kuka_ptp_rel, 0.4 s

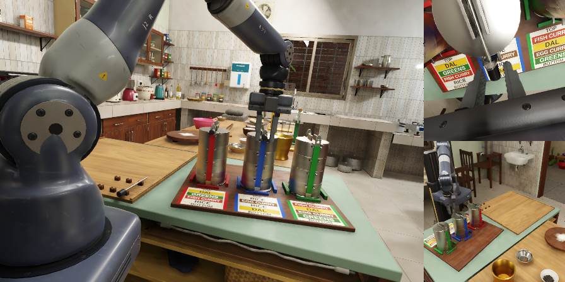R joints 44 39 70 1 71 -40, 435 -356 190, 1 1 -100, -6 -100 -1, 28. Torso joints 497. Base. Camera -252 -233 316, 98 3 -22, 5 -99 9

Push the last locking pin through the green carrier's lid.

PTP_REL {A1 -0.20, A2 -2.31, A3 -2.09, A4 -0.02, A5 4.45, A6 0.25}
GRIP(28.3)
